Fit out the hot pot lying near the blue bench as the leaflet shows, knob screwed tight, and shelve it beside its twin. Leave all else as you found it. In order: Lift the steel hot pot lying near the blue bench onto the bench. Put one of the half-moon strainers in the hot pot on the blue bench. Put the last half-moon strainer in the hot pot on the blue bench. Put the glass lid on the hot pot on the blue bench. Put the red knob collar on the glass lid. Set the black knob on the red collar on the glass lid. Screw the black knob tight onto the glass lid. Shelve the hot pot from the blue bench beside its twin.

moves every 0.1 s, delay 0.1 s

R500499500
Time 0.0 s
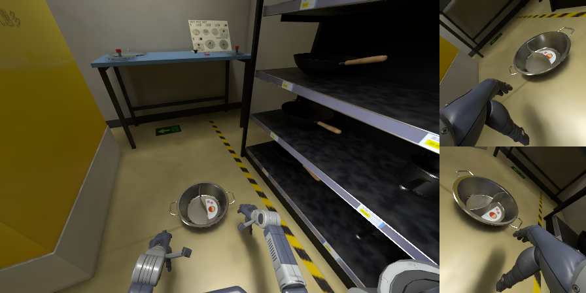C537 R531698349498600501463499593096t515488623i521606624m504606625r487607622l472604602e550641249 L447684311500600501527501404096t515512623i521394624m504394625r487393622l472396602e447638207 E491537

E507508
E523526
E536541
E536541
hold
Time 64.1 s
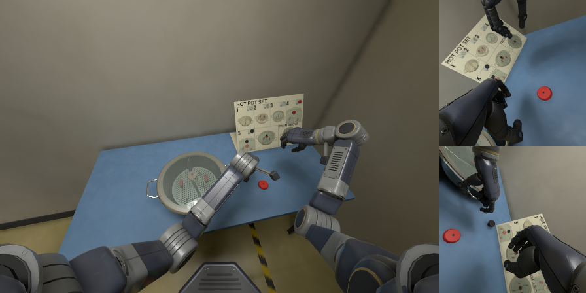C547 R576629364504594533413487548026t515526625i521567625m504567625r487568622l472570609e568623281 L539654345499600501450501413036t515488612i515418613m506456574r490460566l478461559e471626270 E500547

L543527502499514499500
L532519501499511499500
L519512500500507499500
L508506499
hold
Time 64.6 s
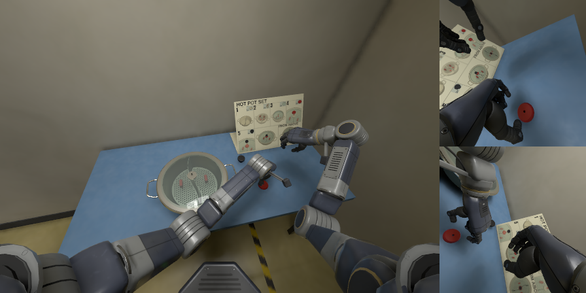C547 R576629364504594533413487548026t515526625i521567625m504567625r487568622l472570609e568623281 L554664345500600500436499423036t515488612i515418613m506456574r490460566l478461559e478620275 E500547

hold
hold
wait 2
L498499499
R498498500 L497499499
hold
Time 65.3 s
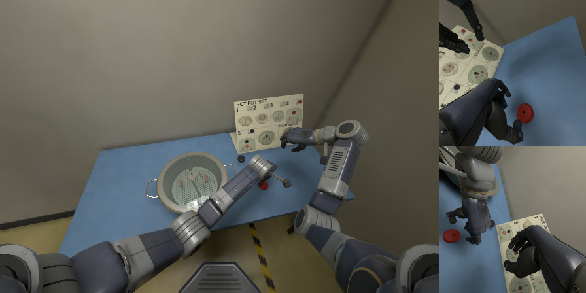C547 R576629364504594533413487548026t515526625i521567625m504567625r487568622l472570609e568623281 L554664346500600500436500423036t515488612i515418613m506456574r490460566l478461559e477620275 E500547

hold
hold
L499507500
L499516500
L499523499
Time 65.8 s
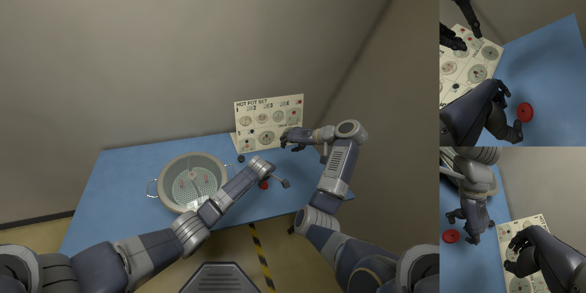C547 R576629364504594533413487548026t515526625i521567625m504567625r487568622l472570609e568622281 L554668346500600500436500423036t515488612i515418613m506456574r490460566l478461559e477620275 E500547

L499526499
L498523500
L498517500
L499511499
L499507499t501496495i501504495
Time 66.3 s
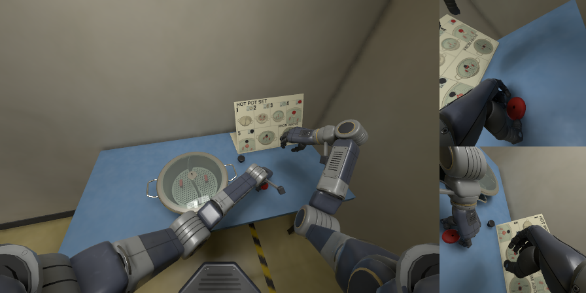C547 R576629364504594533413487548026t515526625i521567625m504567625r487568622l472570609e568623281 L554679346500600500436500423036t515488612i515418613m506456574r490460566l478461559e478620275 E500547

L499506498t501495495i501505495
R499500499 L499507498t501495496i501505496
Lt501496499i501504499
L498502499t500498500i500502500
Lt500496500i500504499m500500498r500500498l501500499
Lm500500497r500500497l501499498
Lt500495499i500505499m500500497
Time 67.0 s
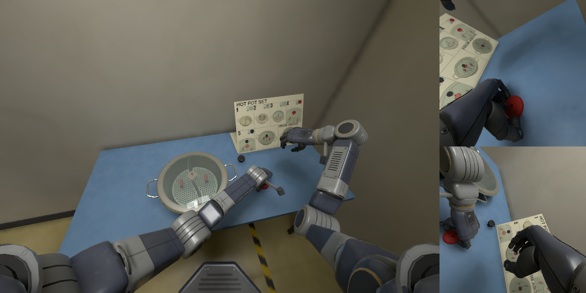C547 R576629364504594533413487548026t515526625i521567625m504567625r487568622l472570609e568623281 L554680347500600500436500423028t516483607i516423607m506456573r490460565l479461558e478620276 E500547

Li501505499m500500497r500499498l500499498
hold
L498500498500500501500
L498498498
L498492498
L497484498
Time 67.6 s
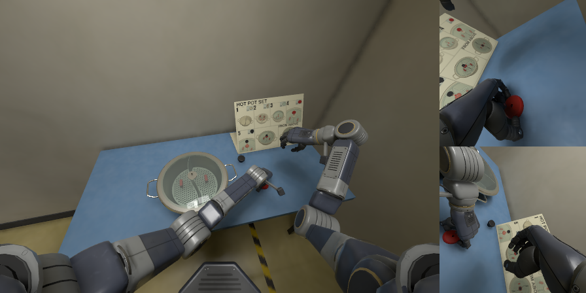C547 R576629364504594533413487548026t515526625i521567625m504567625r487568622l472570609e568623281 L554680346499600500436500423028t516482607i516423607m506456569r490459562l479460556e477620275 E500547

L494477498500499500500i500506499m500500499r500500498l500500499
L489471498500498500500
L479466498500496500500t501494498i501507498m500500498r500499498l500500498
L467463498499493500500
L458461497499490500500t500493498i501509497m500500497r500499498l501500498
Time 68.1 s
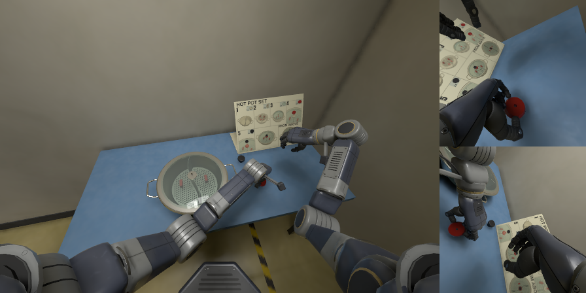C547 R576629364504594533413487548026t515526625i521567625m504567625r487568622l472570609e568623281 L547665345500600500440500420027t516482607i516423608m506456568r490459560l478460554e472625272 E500547

L452460497500489500500
L450459497500489501500t500492498i502511497m500499498r500499498l500499498
L450460497499489501500
L449464497499489501500t501491498m500499498r500499498
L447470497500489500500
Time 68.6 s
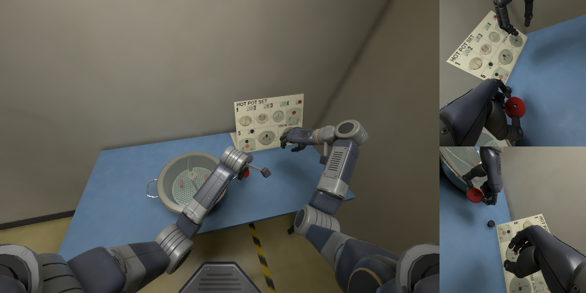C547 R576629364504594533413487548026t515526625i521567625m504567625r487568622l472570609e568623281 L520643344500600500458500409027t516482607i516423608m506455565r490457558l478459552e464629268 E500547

L443482496500489500500
L441493496499489501500
L439502497499489501500
L438507497500490500500
L441508496500490500500
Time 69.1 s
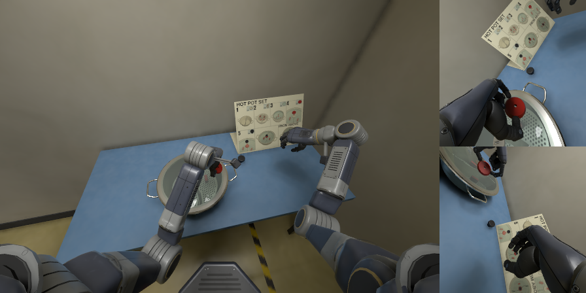C547 R576629364504594533413487548026t515526625i521567625m504567625r487568622l472570609e568623281 L489638342500600500478500402028t516482607i517424608m506455563r490457557l478459552e455634260 E500547

L448507496500491501500
L463505498500493501500
L477503499500496500500
L489501499
L496500499500499501500
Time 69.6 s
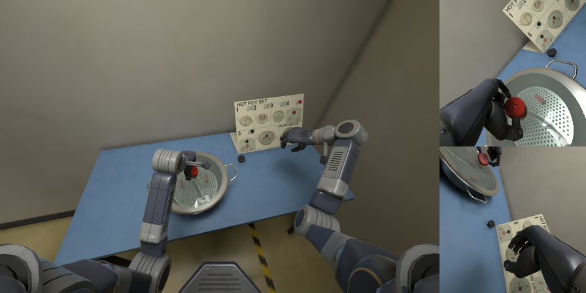C547 R576629364504594533413487548026t515526625i521567625m504567625r487568622l472570609e568623281 L468641341500600500490500400028t516482607i517424608m506455563r490457557l478459552e451635255 E500547

hold
hold
hold
hold
L501500498
hold
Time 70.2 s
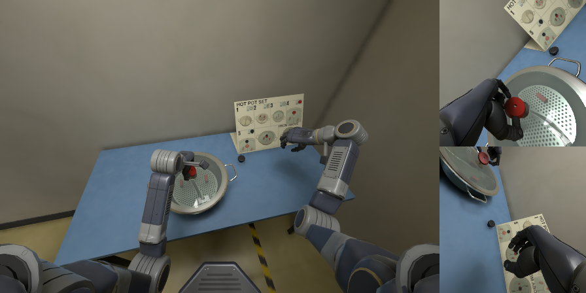C547 R576629364504594533413487548026t515526625i521567625m504567625r487568622l472570609e568623281 L467641341499600500491500400028t516482607i517424608m506455563r490457557l478459552e451636255 E500547

hold
hold
L499504500
L499509501500500499500
L499511501
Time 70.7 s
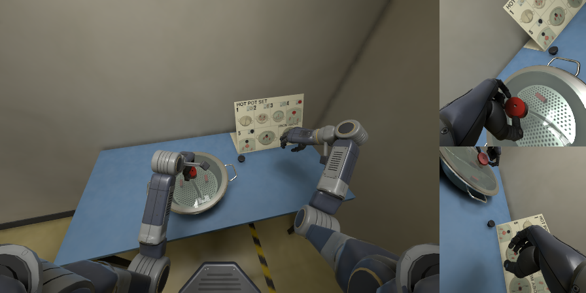C547 R576629364504594533413487548026t515526625i521567625m504567625r487568622l472570609e568623281 L468643342500600499491499400028t516482607i517424608m506455563r490457557l478459552e451636254 E500547

L499511501
L499510500
L499509499501501500500
L500508499
L500507498500500500500t501494498i501507498m500500499r499500499l500499499
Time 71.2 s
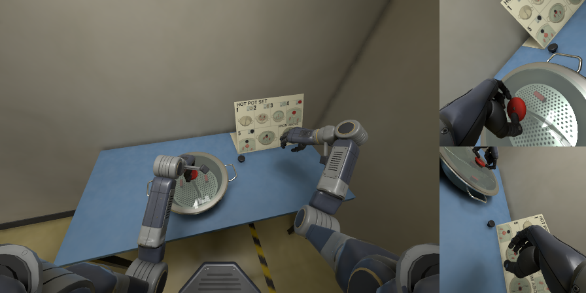C547 R576629364504594533413487548026t515526625i521567625m504567625r487568622l472570609e568623281 L467648342500600500490500400017t517474605i517429606m506455563r490457557l478459552e450636251 E500547

L500506497t500496499
L500505497t500496499i501508498
Lt501496500i501505500
L499503499t501496500i500505500
Lt501495500i500505500
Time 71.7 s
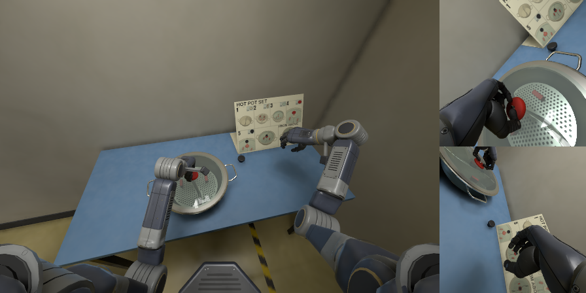C547 R576629364504594533413487548026t515526625i521567625m504567625r487568622l472570609e568623281 L468650342500600501490501400005t517467603i519439604m506455562r489457556l478458551e450636250 E500547

Lt501495500i501505500
Lt501495500i501504501
Lt501495499i501504500
Lt500495499i500504500
Lt500495499i500504500
Lt500495499
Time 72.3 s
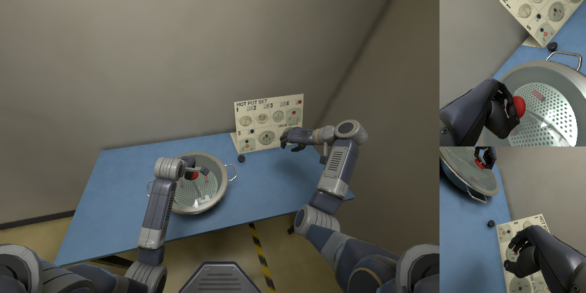C547 R576629364504594533413487548026t515526625i521567625m504567625r487568622l472570609e568623281 L467650342500600501490501400000t518462604i519445604m506455562r489457556l478458551e450637250 E500547

Rt500496500i499505501m500498498r500499499 Lt501494498i501505499
Rt500486502i498517503m501486488r500491495l501496499
Rt500473501i496526501m501477469r502474476l504481490 Lt501493498
Rt500469498i495530497m501482463r502475460l507470472
Rt500476497i496521496m501493470r502486456l505476456
Rm501500482r501497474l502491464
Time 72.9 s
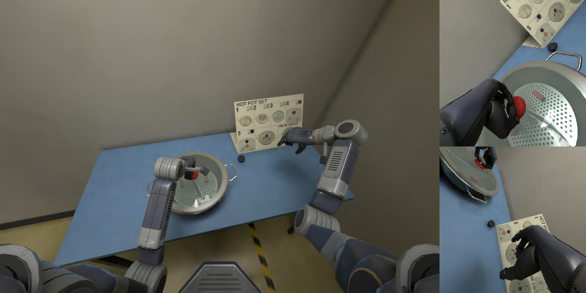C547 R576629364504594533413487548060t515497625i516600626m505544589r490540587l478542588e568623282 L467650342500600501491501400000t518461604i520445605m506455562r489457556l478458551e450637250 E500547

Rm501499490
Rm500499495r500500498l500501496
Rt500499500r500501496l500500498
Rt500508501i500497501 Lt500495498
R496501501499504501500t500517502i500489502 L499503499t500498499i500502499
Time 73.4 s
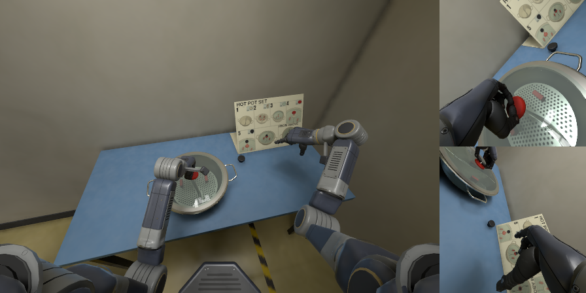C547 R576629364504594533413487548071t515488623i515605624m506543575r490540568l479539560e568623282 L467650342500600501491501400000t518461604i520445605m506455562r489457556l478458551e450636250 E500547

R491504503499508502500t500515501i500489502 Lt500501500i500499500
R484508506498515503500t500511500i500487500 L499501499t500502500i500498500
R478512508497522504500t500509500i500490500 L500499499t500504501i500496501
R473514510497527504500i500490500 L500496499t500505501i500495501
R471515511497530505500t500506500i500499500m500500499r500500499 L500494499t500507501i499491502m500501505r500500503l500500502
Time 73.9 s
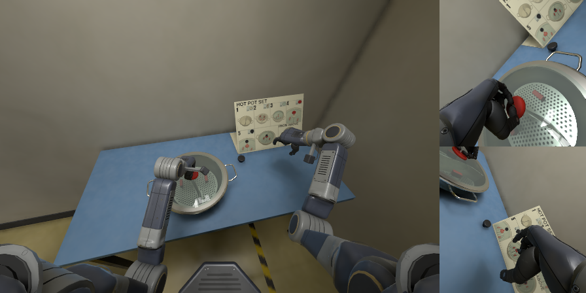C547 R568634367507596527431485571041t515509625i515587626m506543575r490540566l479539560e560627276 L468649342500600500490500400001t518465604i520442605m506455562r489457556l478458551e450636250 E500547

R471516512497531505500t500501500i500500499 L499488499t499507502i498493502m500502507r500500504l501502505
R471517512497530505500i500499500 L499482499m500502508r501504505l501503506
R471516512497530506500t500504500i500493500m500500499r500500499l500500499 L500478499m500500506r501502505l501501503
R471516512497531506500t500499500i500498500m500501500r500500501l501500500 L500476499t500501500m500499504r500500503l500500502
R471517512496531506500t500505499i500495499m500500499r500500499l500500499 L500480499m500499503r500499503l500500502
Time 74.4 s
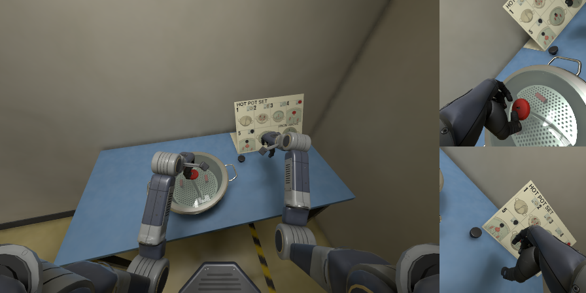C547 R553643374509598515483487598034t515513625i515581626m506543574r490540565l479539559e550630272 L468641342500600500490500400012t517472606i518434607m506457572r490460563l478460556e452635256 E500547

R472516512497531506500t500498500i500501500m500500501r500500501l500500501 L500487499r500500502
R472516512497531505500t500498500 L500493499
R472516511496531505500 Lr500501501l501500501
R474515511497529505500
R477514510498526505500 Lr500500501
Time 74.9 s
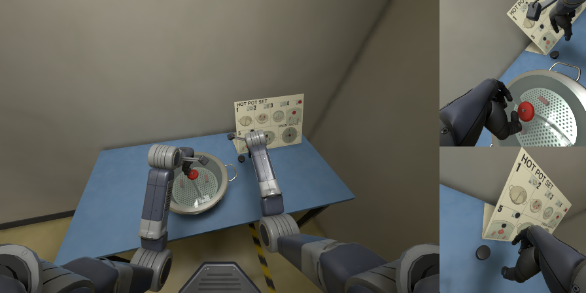C547 R537653380504600503541495591036t515512625i515582625m506543574r490540566l479539560e538623281 L468636342500600500490500400012t517472606i518434607m506456574r490460565l479460559e453635258 E500547

R483510507498520504500 Ll500501501
R490505504499513503500
R496502501500506501500
R499500499500502500500
L500499499
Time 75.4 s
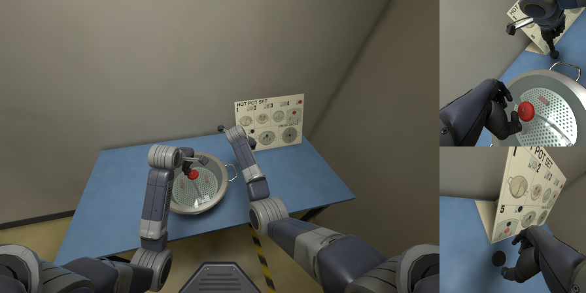C547 R530657383500600500564500577036t515512625i515582625m506543574r490540566l479539560e534618287 L468636342500600500490500400012t517472606i518434607m506456574r490460566l479461560e453635258 E500547

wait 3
R501500499
hold
R501500499
hold
hold
R500505498t500501500i500499500
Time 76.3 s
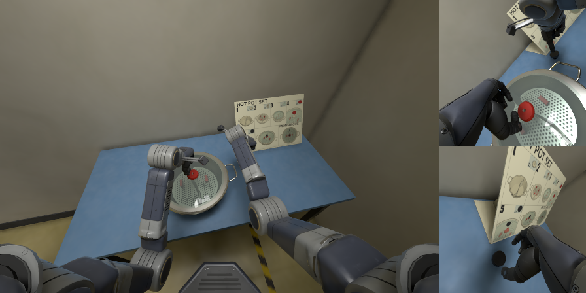C547 R530657383500600500564500577036t515512625i515582625m506543574r490540566l479539560e534618287 L468636342500600500490500400012t517472606i518434607m506456574r490460566l479461560e453635258 E500547

R500511498
R500518499
R500522500
R500521499
R500517499
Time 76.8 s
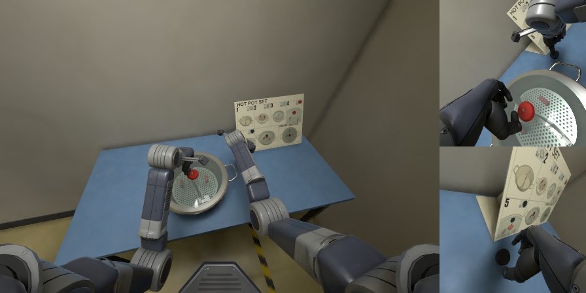C547 R530666383500600500564500577035t515513625i515581626m506543574r490540566l479539560e535618286 L468636342500600500490500400012t517472606i518434607m506456574r490460566l479461560e453635258 E500547

R500512499
R500507499t500504500i500496500
R500503499i500495500
R500501499t500504500i500495500
R501501499t500504500i500495500
